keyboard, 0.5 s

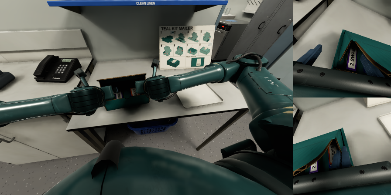R -8 311 385, -20 59 78, 98 6 20, 2. L -202 316 335, -20 60 77, 95 -7 30, 106. Base. Head -17 46. Camera 415, 0 72 69, 100 0 0

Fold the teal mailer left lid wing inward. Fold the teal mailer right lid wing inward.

R> x2 L> d2 r18 s21 e2 z4
